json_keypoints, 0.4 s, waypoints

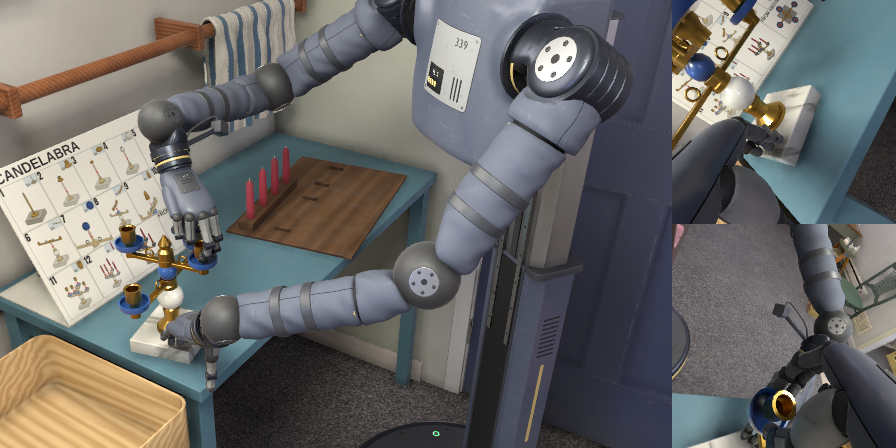R 496 -137 223, 1 -1 -100, -18 98 -1, 32, tips 15 23 124, 24 70 125, 6 70 125, -10 41 65, -22 39 58. L 533 -66 36, 11 -14 -98, -11 98 -16, 96, tips 15 12 123, 21 -106 124, 4 -106 125, -13 -107 122, -28 -104 102. Base. Camera 735 935 882, -36 -79 -49, -91 40 3
{"right": {"points": [495.0, -135.3, 342.9, 500.4, -162.0, 223.2, 490.9, -111.2, 222.6], "thumb": [15.0, 23.3, 124.3], "index": [23.7, 69.9, 124.8], "middle": [6.2, 70.0, 124.8], "ring": [-9.7, 40.8, 65.2], "little": [-21.7, 39.4, 57.9]}, "left": {"points": [519.7, -48.7, 154.0, 527.1, -9.1, 26.9, 539.3, -123.0, 45.1], "thumb": [15.0, 12.1, 123.0], "index": [20.9, -106.1, 124.1], "middle": [4.1, -106.4, 125.4], "ring": [-12.6, -106.9, 121.5], "little": [-28.2, -104.4, 102.2]}, "base": [0.0, 0.0, 0.000]}

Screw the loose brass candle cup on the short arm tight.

{"right": {"points": [495.6, -135.7, 343.4, 517.5, -149.0, 223.4, 474.2, -121.4, 223.4], "thumb": [15.1, 23.4, 124.3], "index": [23.7, 70.0, 124.8], "middle": [6.1, 70.0, 124.7], "ring": [-9.8, 40.5, 65.7], "little": [-20.7, 39.4, 59.3]}, "left": {"points": [519.9, -48.2, 154.0, 527.2, -8.8, 26.9, 539.4, -122.5, 45.1], "thumb": [15.0, 12.0, 123.1], "index": [20.8, -105.1, 123.9], "middle": [4.1, -106.0, 125.1]}, "base": [0.0, -0.2, 0.000]}
